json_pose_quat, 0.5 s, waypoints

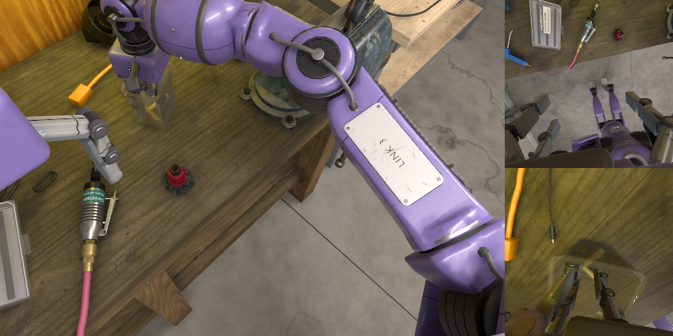R 793 -176 946, 3 2 -100, -85 -53 -3, 22. L 478 101 1301, 0 0 -100, 0 -100 0, 128. Camera 294 60 1592, 30 -37 -88, -71 -70 5
{"right": {"position": [0.793, -0.176, 0.946], "rotation": [0.016, -0.874, 0.486, -0.006], "gripper": 0.022}, "left": {"position": [0.478, 0.101, 1.301], "rotation": [0.000, 1.000, 0.000, 0.000], "gripper": 0.128}}

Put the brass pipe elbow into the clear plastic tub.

{"right": {"position": [0.793, -0.177, 0.953], "rotation": [0.016, -0.874, 0.486, -0.010]}}
